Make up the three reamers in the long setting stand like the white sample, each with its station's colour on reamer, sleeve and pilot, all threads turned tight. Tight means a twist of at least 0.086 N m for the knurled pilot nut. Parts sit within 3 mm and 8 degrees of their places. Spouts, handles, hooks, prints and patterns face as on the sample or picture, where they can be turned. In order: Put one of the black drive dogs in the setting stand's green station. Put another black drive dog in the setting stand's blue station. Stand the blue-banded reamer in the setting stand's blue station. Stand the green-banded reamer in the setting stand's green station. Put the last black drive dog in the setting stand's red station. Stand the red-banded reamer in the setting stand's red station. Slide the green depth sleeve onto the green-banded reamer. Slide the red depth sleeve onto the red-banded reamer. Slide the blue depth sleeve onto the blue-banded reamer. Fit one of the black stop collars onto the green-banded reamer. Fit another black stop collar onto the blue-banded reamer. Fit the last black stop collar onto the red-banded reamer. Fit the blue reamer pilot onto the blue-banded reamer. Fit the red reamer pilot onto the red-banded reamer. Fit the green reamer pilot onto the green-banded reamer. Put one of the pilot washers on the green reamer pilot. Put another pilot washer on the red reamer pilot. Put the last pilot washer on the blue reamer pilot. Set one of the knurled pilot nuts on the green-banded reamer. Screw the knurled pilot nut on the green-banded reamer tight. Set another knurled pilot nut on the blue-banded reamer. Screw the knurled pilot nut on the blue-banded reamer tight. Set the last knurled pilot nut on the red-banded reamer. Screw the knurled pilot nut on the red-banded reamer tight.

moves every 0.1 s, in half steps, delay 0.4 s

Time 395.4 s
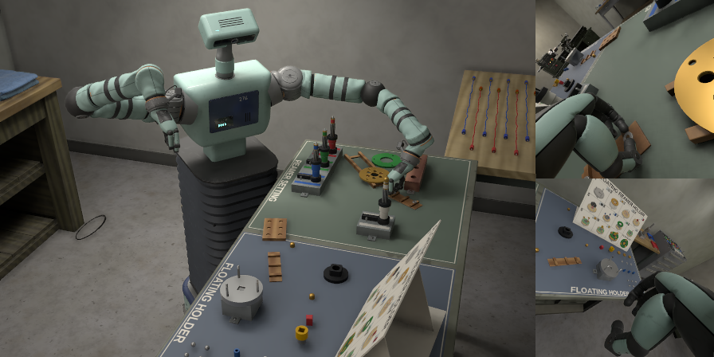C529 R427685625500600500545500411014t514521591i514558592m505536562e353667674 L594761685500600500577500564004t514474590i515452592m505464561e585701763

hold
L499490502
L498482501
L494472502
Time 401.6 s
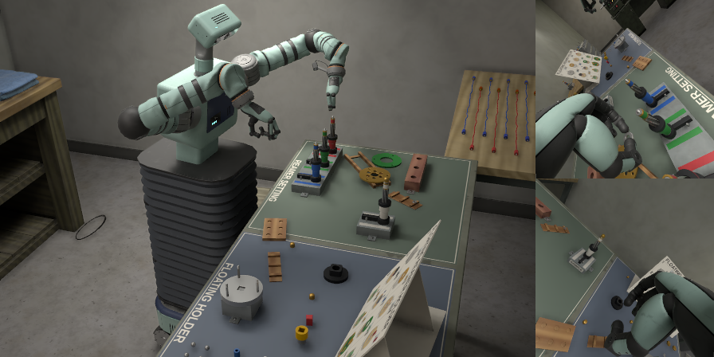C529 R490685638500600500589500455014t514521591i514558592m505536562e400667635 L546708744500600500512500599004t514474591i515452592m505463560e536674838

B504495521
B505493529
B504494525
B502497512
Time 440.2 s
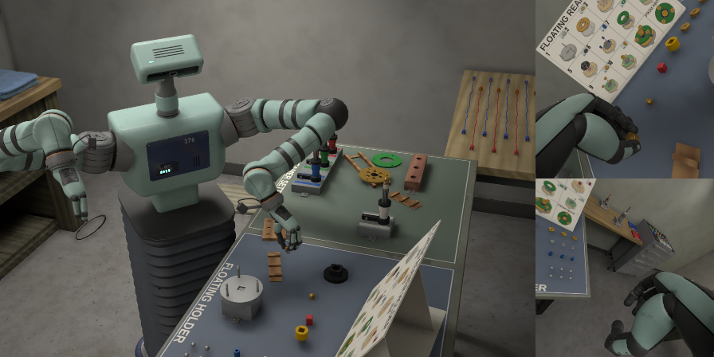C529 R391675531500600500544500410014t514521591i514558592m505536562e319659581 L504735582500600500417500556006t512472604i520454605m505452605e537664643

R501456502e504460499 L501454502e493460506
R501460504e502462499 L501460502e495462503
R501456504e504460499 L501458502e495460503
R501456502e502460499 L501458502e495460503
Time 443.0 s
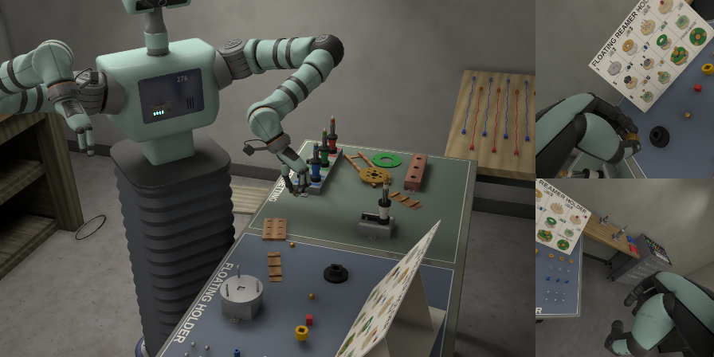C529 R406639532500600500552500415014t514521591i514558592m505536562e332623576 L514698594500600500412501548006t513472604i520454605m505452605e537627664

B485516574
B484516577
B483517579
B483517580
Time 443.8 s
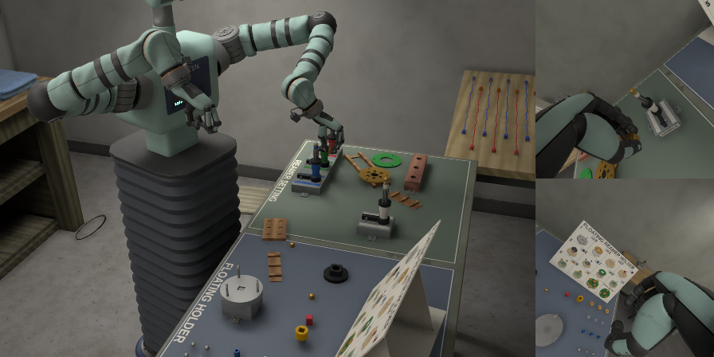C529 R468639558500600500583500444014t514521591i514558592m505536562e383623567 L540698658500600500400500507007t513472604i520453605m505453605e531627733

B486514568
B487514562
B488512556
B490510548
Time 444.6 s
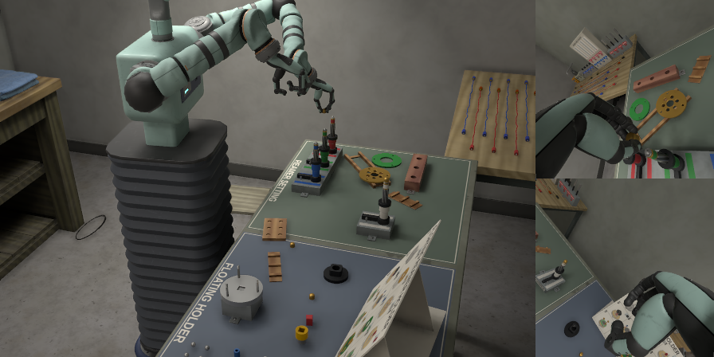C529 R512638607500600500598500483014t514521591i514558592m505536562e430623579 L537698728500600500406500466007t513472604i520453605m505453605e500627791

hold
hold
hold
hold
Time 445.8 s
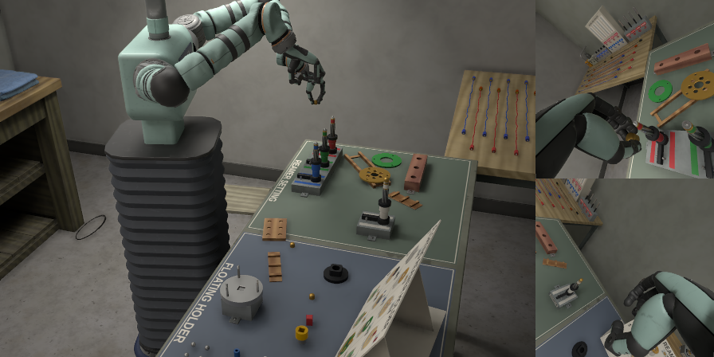C529 R519638619500600500600500492014t514521591i514558592m505536562e438623583 L533700740500600500411500454007t513472604i520454605m506452605e494629795

L506514484499490498500
hold
L495496505498500499500
hold
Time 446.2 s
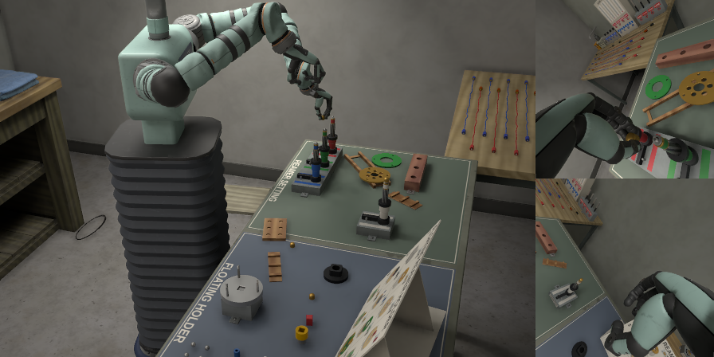C529 R519639619500600500600500492014t514521591i514558592m505536562e438623583 L540711729499600501423500437007t513472604i520454605m506452605e499636778

hold
L500502500
L500508500
L499510502
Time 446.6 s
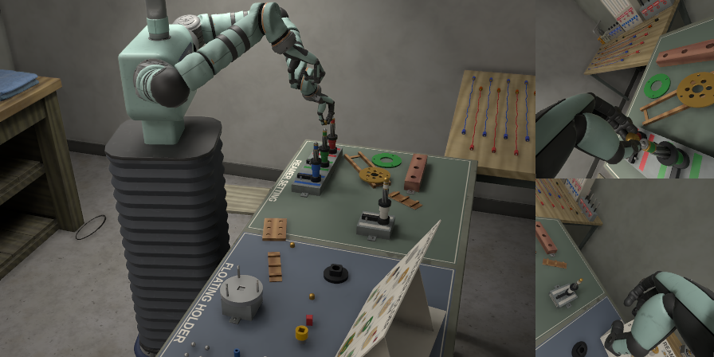C529 R519638619500600500600500492014t514521591i514558592m505536562e438623583 L540712728500600500424500435007t513472604i520454605m506452605e499637777

L497510505
L495510505
L497510503
L499506502
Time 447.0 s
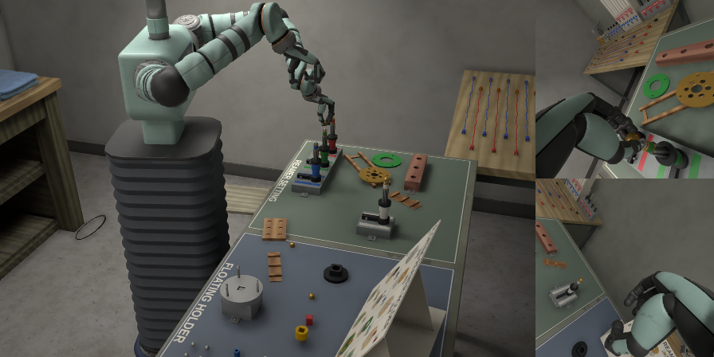C529 R519639619500600500600500492014t514521591i514558592m505536562e438623583 L541714728500600500424500435007t513472604i520454605m506452605e499638777

hold
Lt500490497i499505498
hold
L499500502500508500500t500488496m499506497
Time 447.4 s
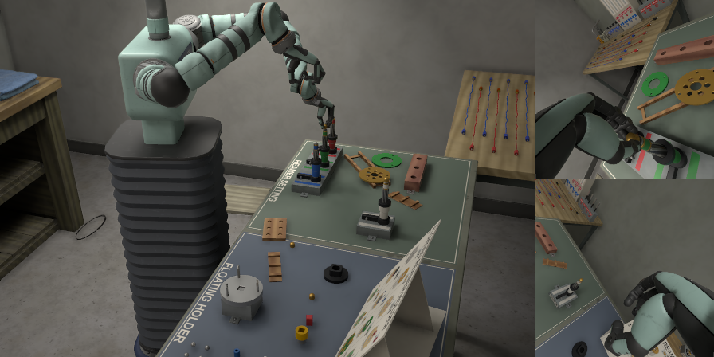C529 R519639619500600500600500492014t514521591i514558592m505536562e438623583 L540716728500600500424500435007t513472604i520454605m506452605e500640777

L499500502500546500500t500487496
L497500503498588501500i499506498m499507497
L497500505498608501500
L498500507500612500500e475510587
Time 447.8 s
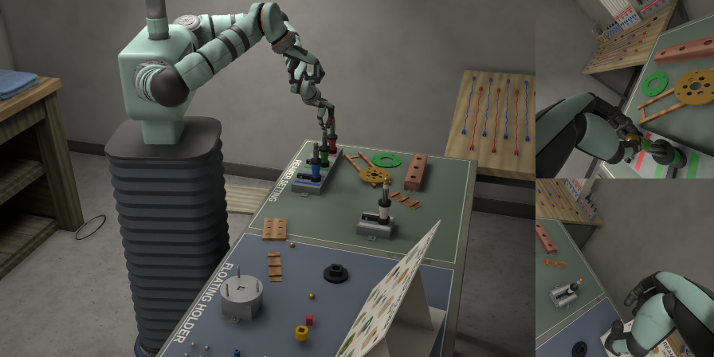C529 R519639619500600500600500492014t514521591i514558592m505536562e438623583 L540716728500600500424500435007t513472604i520454605m506452605e500640777

L497500505500612500500
L496500501498610501500
L498498501498596501500e483482531
L499498502498578501500e495468505
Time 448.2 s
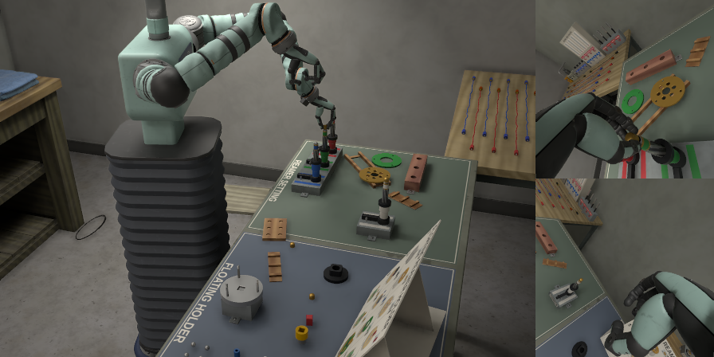C529 R519639619500600500600500492014t514521591i514558592m505536562e438623584 L540716728500600500400500494006t513472604i520454605m505453605e496642795

L501498502498570499500
L502498501498568499500e498524509
L501498502499568498500
L497498505500572500500
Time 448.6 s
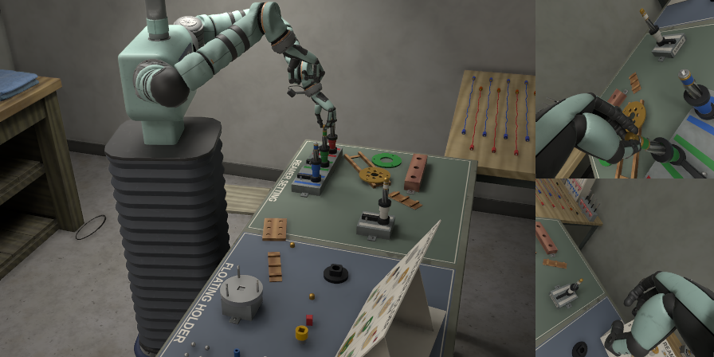C529 R519638619500600500600500492014t514521591i514558592m505536562e438624584 L540717728499600501419499558006t513472604i521454605m505453605e492641802

L499498504498582501500
L499498502498598501500
L498498501500610500500
L497496497500612500500e524550396
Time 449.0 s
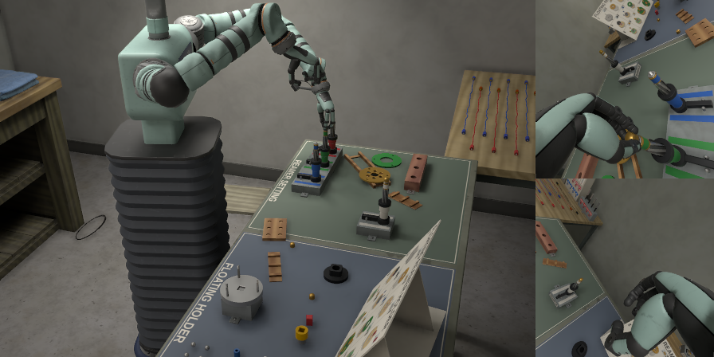C529 R519639619500600500600500492014t514521591i514558592m505536562e438623583 L540717728500600501458499591006t513472604i521454605m505453605e492643804

L497498497500554500500t500494498i499503499m500503498
L496500501502464499500t500501500i500500499m500500499
L496498507502406499500i500499500m500499500
L494498510502390499500t500501500i500498500m500498500
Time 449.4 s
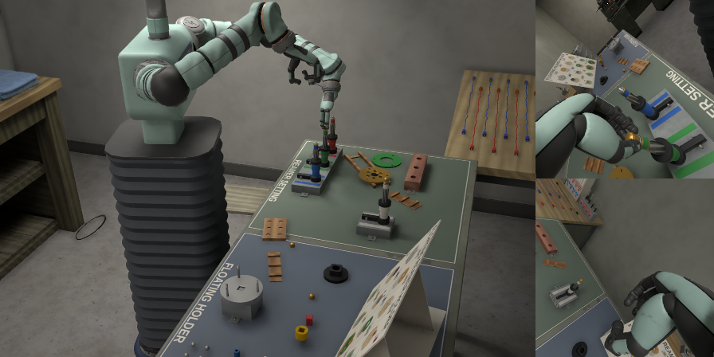C529 R519638619500600500600500492014t514521591i514558592m505536562e438623584 L541716729500600500537500593006t513472604i521454605m505453605e496660789

L496498507501394498500t501501500i500497500m500498500
L499498502499400498500t501503500i500496500m500497500
L499496498498406499500t500504500i500492500m500494500e498454515
L497496495498412501500t500503500i500494500m500495500e498486507
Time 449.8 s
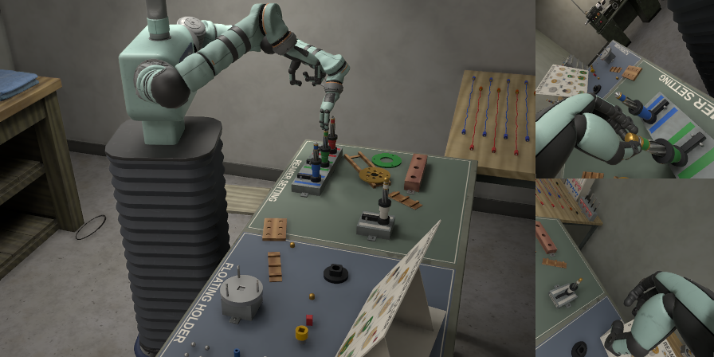C529 R519639619500600500600500492014t514521591i514558592m505536562e437623583 L540717728500600501508499600009t512474604i521453605m505451605e492658802

L497496497498412501500t500501500e499518498
L498496501499404498500t500499500i499499500
L499496504499394498500
L499496502499388498500
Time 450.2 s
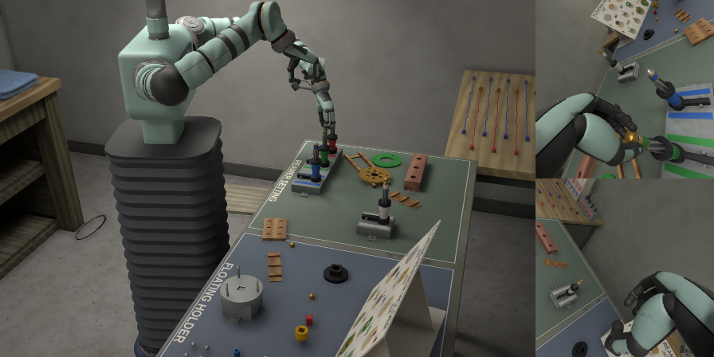C529 R519639619500600500600500492014t514521591i514558592m505536562e438623584 L540717729499600501439499579017t513477604i521447605m505447605e490650807

L500496500501388498500t500499500m500501500
L500496500504388499500t500495500i500504500m500505500
L498496501502390501500e528486402
L498494501502422499500i500504500m500505500
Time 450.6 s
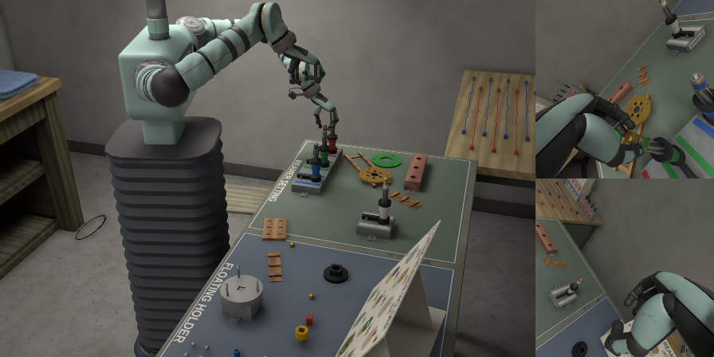C529 R519639619500600500600500492014t514521591i514558592m505536562e438623583 L540717729499600500404499527019t513477604i520445605m505445605e492654803

L496492501t500496500i500504500m500505500
L495496503502526499500t500496500i500505500m500505500
L495498505501576502500t500501500i500499500m500505500
L496496507500602500500t500498499i500501499m500501499
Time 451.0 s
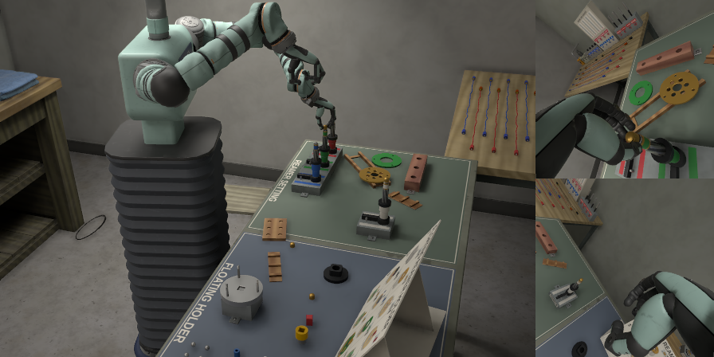C529 R519639619500600500600500492014t514521591i514558592m505536562e438623584 L540717728500600499419499441012t513473604i520448605m505449605e498653783

L497496505500612500500t501492497i499504498m500501498
L499498502500612500500t501487496i499507498m500503497e469498578
L500498500498612501500t501486496i499508498m500505498
L498498501498608501500
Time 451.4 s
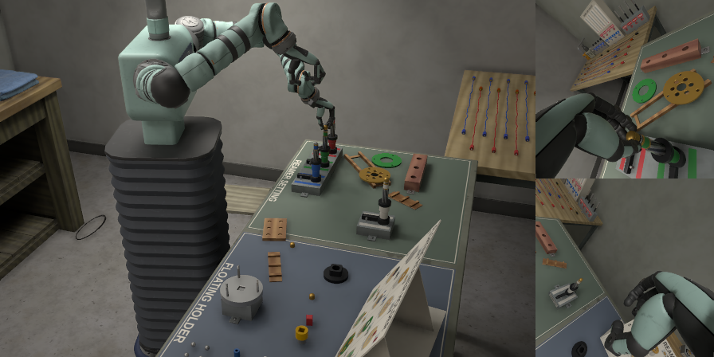C529 R519639619500600500600500492014t514521591i514558592m505536562e438623584 L540716728499600500406499467009t513473605i520449606m505454606e495655794

L498496501498600501500i498509497m500502499
L501496502498594501500i497511496m500502499
L503496503498592501500i497512496
L502496501498592501500
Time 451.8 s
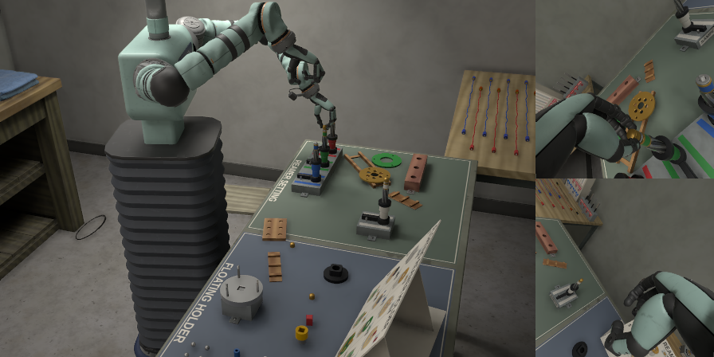C529 R519639619500600500600500492014t514521591i514558592m505536562e438623584 L540716729499600501412499548004t512469604i521449606m505456603e490654807

L500496500498598501500
L498496499498608501500
L498496499498612501500
L498496499498606499500
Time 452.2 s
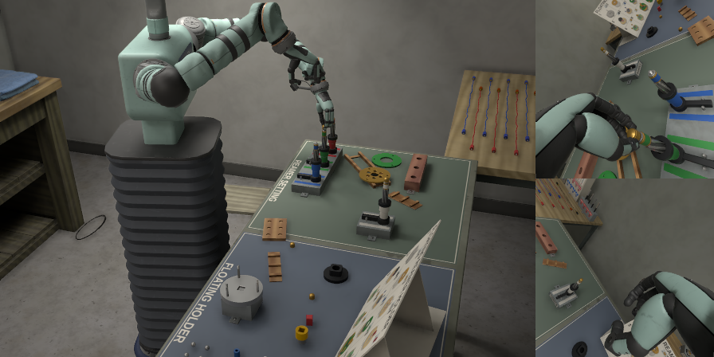C529 R519639619500600500600500492014t514521591i514558592m505536562e438623583 L540716729500600502457498590003t512469604i520449606m505457603e490654807

L496496499499570498500
hold
L497496503502504499500t502490497i499510497m500499501
Lt502492497i499509497m500498501
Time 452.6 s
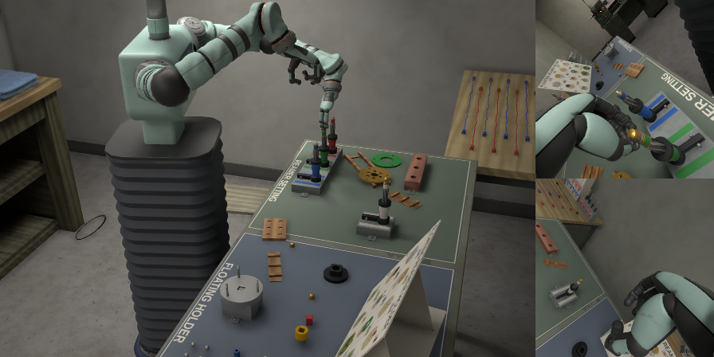C529 R519639619500600500600500492014t514521591i514558592m505536562e438623584 L540716729500600500543500590003t512469604i520449606m505458603e496662788

hold
hold
L498496501t502492498m500501500
L498496501500478500500t501496499i499505499
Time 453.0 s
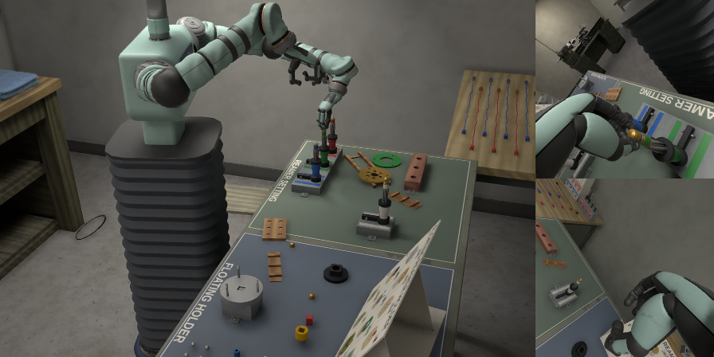C529 R519639619500600500600500492014t514521591i514558592m505536562e438623583 L540716728500600500561500579004t512469604i521449606m505457603e497662785

L496496501500436500500t500499500i500501500m500501500e484494566
L495496505500402500500t500501500i500499500m500499500
L496498507500390500500i500498500m500497500
L497498505499392498500t501502500i500497500m500497500
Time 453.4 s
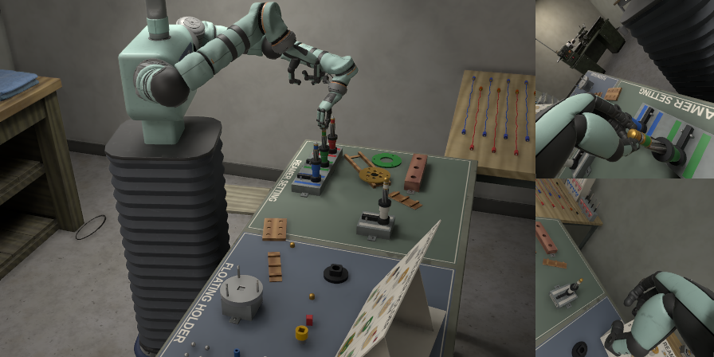C529 R519639619500600500600500492014t514521591i514558592m505536562e438623583 L540716728500600500561500579004t512469604i521449606m505456604e497662784

L499496502499400498500t501503500i500497500m500496500
L496496499498406499500t501505500i499496500m500492501
L495498497498410501500i499498499m500492501
L497498497498412501500e501506498
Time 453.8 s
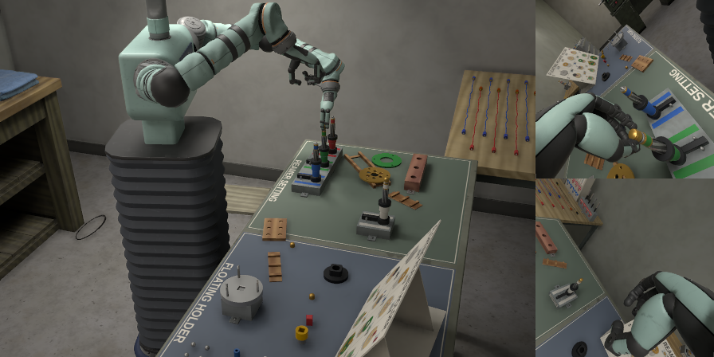C529 R519638619500600500600500492014t514521591i514558592m505536562e437623583 L540717729500600502491498600007t512471604i521447606m505455604e491657804

L500498500499406498500i500501499
L501496504499396498500
L501494502499390498500m500499500
L501496502499388498500
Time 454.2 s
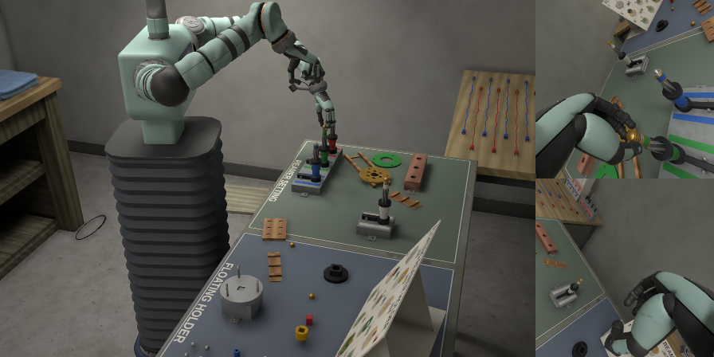C529 R519639619500600500600500492014t514521591i514558592m505536562e438623584 L540716729499600501429499570017t513476604i520444606m505447605e490651807

L498496501502388499500t500495500i500504500m500504500
L498496501502388501500
L498496501504414499500i499504500
L498498501504458499500t500495500i499504500m500505500
